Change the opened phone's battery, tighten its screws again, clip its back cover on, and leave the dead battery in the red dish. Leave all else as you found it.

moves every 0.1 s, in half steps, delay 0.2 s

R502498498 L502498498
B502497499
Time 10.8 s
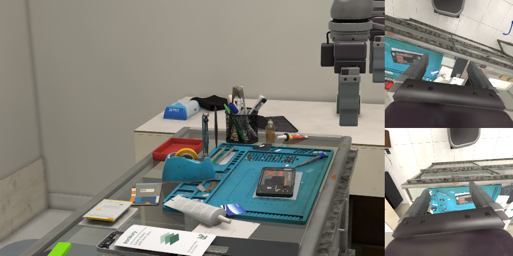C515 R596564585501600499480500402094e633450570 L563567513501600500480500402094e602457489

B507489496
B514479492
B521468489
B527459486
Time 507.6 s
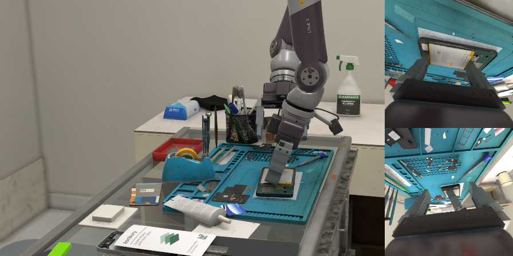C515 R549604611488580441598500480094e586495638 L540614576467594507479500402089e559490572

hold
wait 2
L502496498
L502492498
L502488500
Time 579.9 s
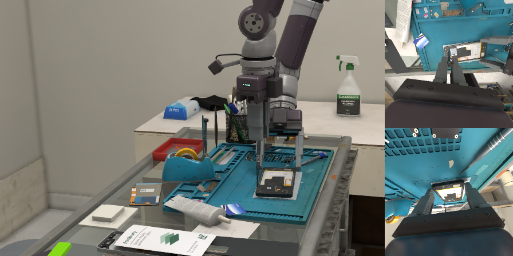C515 R544614587488580441598500480074e582506622 L530589559501600500554500584014e562470550

hold
hold
hold
L502502500500506500500
L502502500500534500500
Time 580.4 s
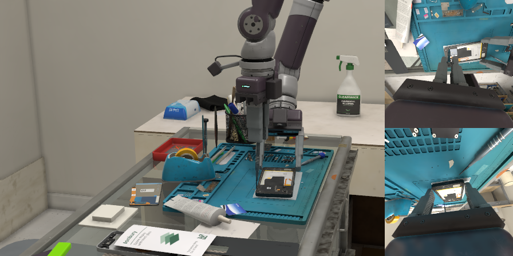C515 R544614587488580441598500480074e582506622 L530589559501600500554500584014e562471550

L502502500500566500500
L502502502500584500500
L502502502500588500500
L502502502500590500500
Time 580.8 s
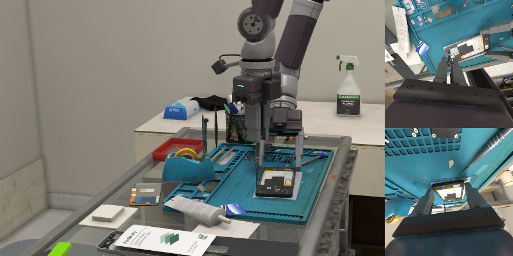C515 R544614587488580441598500480074e582506622 L530589559501600499582500557014e562471550

L502502502500586500500
L502502502500574500500
L502502502500562498500
L504502500500554498500
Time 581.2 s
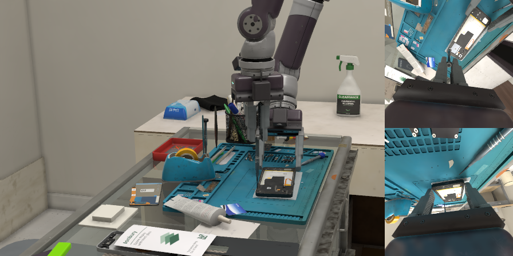C515 R544614587488580441598500480074e582506622 L530589560500600499600500500014e562471550

L502502500502552500500
L502502500502552500500
L502500500500550500500
L502502500500538500500
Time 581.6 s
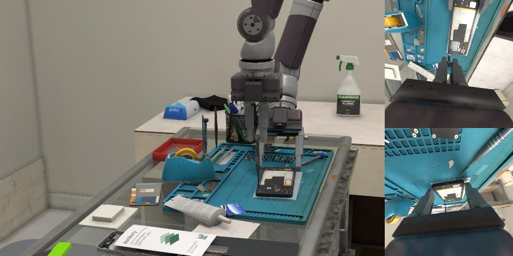C515 R544614587488580441598500480074e582506622 L530589560500600500593500462014e561471550

L502502502500526500500
L502502500500518500500
L504502500500516500500
L504500500500516500500
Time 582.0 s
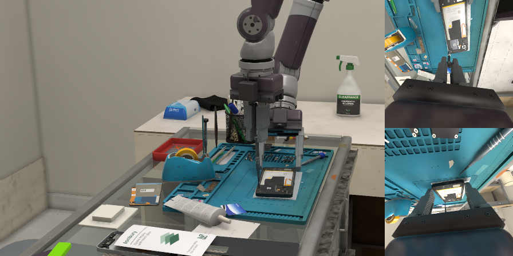C515 R544614588488580441598500480074e582506622 L530589560500600500582500443014e561471550

L504500500500520500500
L502502502500532500500
L502502502500544500500
L502502500500550500500
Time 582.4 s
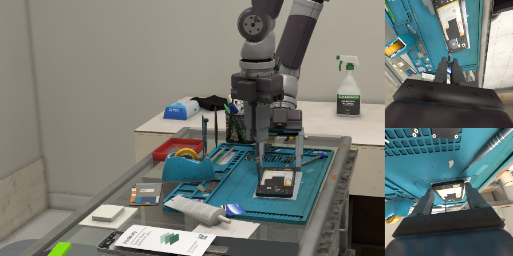C515 R544614588488580441598500480074e582506622 L530589560500600500568500427014e561471550

L502502500500552500500
L502500500500552500500
L504502500500552500500
L502502500500552500500
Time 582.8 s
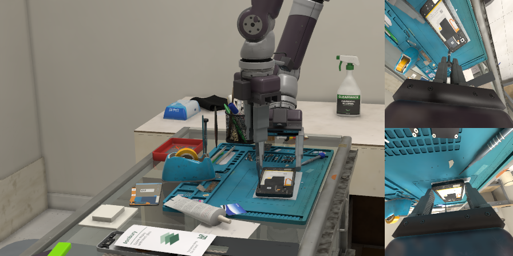C515 R544614588488580441598500480074e582506622 L530589560501600500541500409014e561471550

L502500500498552500500
L502502500498552500500
L504502500500550500500
L504502500500538500500
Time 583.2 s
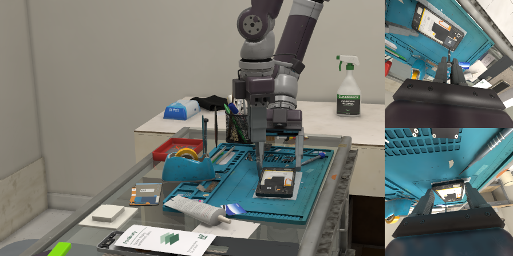C515 R544614588488580441598500480074e582506622 L530589560501600500504500400014e561471550

L504502500500524500500
L502502500500518500500
L502502500500516500500
L502502500498516500500
